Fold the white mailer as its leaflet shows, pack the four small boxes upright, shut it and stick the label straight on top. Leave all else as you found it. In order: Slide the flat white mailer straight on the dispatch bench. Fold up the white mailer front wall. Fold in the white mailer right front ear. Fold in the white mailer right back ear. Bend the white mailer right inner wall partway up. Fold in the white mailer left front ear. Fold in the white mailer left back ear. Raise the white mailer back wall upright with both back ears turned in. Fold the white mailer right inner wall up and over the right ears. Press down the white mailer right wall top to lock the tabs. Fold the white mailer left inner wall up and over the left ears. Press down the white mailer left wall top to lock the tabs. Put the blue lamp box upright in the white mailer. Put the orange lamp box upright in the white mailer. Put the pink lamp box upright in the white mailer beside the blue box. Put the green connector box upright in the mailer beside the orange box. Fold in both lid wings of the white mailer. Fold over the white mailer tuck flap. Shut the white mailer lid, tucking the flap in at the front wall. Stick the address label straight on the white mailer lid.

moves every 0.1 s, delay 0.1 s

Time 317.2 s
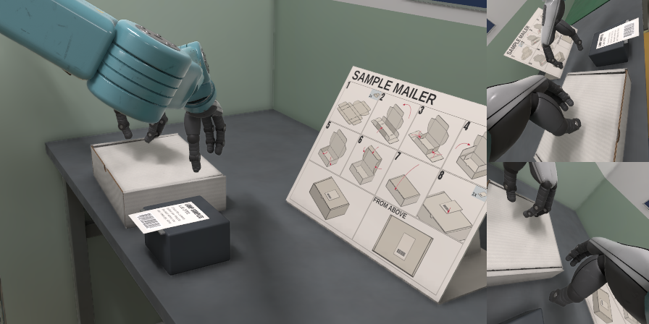C520 R486598524504600503529496596069t515506625i521591625m504588625e475538428 L451598554497600504403496525030t515475624i521430626m504431625e368532594

R483499491493494484500i500498500 L502500528501518496500
R479501484496498483500 L502500528501517497500
R477501477500502484500 L503500528501517497500
R476502473506505486500 L503500528501518496500
R478502472511507489500 L503499527501518496500
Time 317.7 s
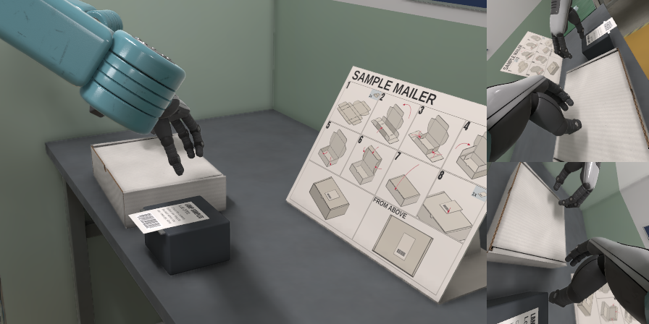C520 R477598517533594494523498597068t515505624i521588626m504588625e473541425 L453598569505600505416501554031t515476625i521430626m504430626e366527598

R480502472514509492500e481510467 L502500524501516496500
R483502473516510494500e481507469 L502500521501515497500
R485503475516510496500 L501501518502512498500
R486504476516509497500 L501500514501509498500
R486503476516509496500 L501500507
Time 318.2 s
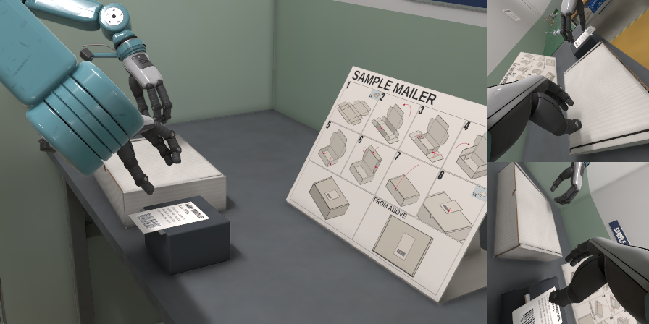C520 R467599503546588511536470588068t515505624i521588626m504589625e463547409 L454598582513599505434505575031t515476625i521430626m504430626e367530596

R486503476516510496500
R485503477516510497500
R486503477516509497500
R486503477516509497500
R486503477516510497500e483507492
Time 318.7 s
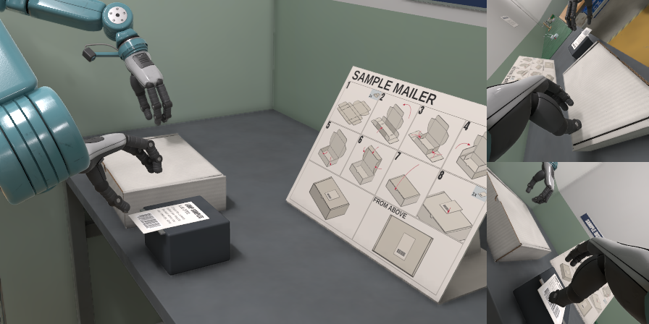C520 R460600491553580527548445568068t515505624i521588626m504589625e452550398 L454598584514599504437506577031t515476625i521430626m504430626e368530595

R485504477516510497500e484508495
R486504479515509497500 L500500500500501500500
R488503482513508497500
R491501485510506498500 L500500500
R494501492506503499500
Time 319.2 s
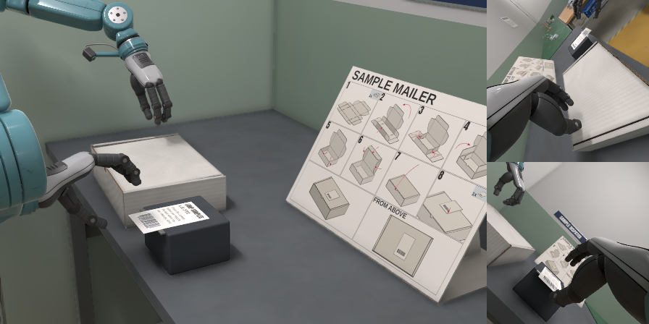C520 R453601479563568539554427541068t515505624i521588626m504589625e443553394 L454597584514599504437506578031t515476625i521430626m504430626e368530595

hold
hold
hold
hold
R500512500503502494500t500504500i500497500m500496500
R500524501507505488500t500505500i500496500m500495500
